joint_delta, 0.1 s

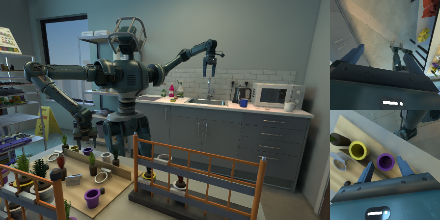R joints 60 96 -110 128 77 -60 -125, 143 -370 75, -31 14 -94, 41 91 0, 64. L joints -21 125 33 88 123 -98 17, 419 405 485, 0 0 -100, 0 -100 0, 110. Torso joints 475. Base. Camera 1038 -670 482, -68 70 -22, 71 70 3

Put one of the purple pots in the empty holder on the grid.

R489481491483491521506500 B500500500
